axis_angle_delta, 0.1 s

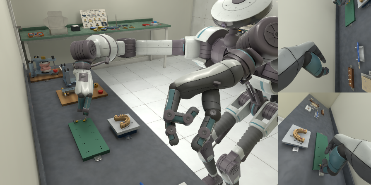R 874 -91 73, 10 -5 -99, 38 92 -1, 10, tips 24 35 133, 26 77 135, 9 54 92. L 807 422 263, 54 46 -70, -71 70 -8, 10, tips 21 -36 153, 23 -80 155, 9 -55 93. Base. Camera 1046 670 527, -43 -79 -44, -88 48 0

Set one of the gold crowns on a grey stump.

right position: 2.0 -1.3 -0.4; rotation: 0.08 0.27 0.96 7.8; gripper: 0.9; thumb: 0.0 0.2 0.1; index: 0.0 0.0 0.0; middle: 0.0 0.0 0.1
left position: 0.0 0.0 0.0; gripper: 1.0; thumb: 0.0 0.0 0.0; index: 0.0 0.0 0.0; middle: 0.0 0.0 0.0
base: 0.0 0.0 0.0
